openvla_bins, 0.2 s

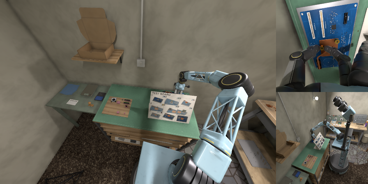R 475 15 1139, -1 67 74, -32 70 -64, 12, tips 0 -19 176, 30 123 159, 0 16 178, -30 123 159. Base. Head 15 48. Camera 1741, 0 -67 -74

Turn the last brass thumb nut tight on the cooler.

127 129 128 128 173 178 0 128 130 128 128 126 130 128 126 128 128 125 131 128 128 128 128 128
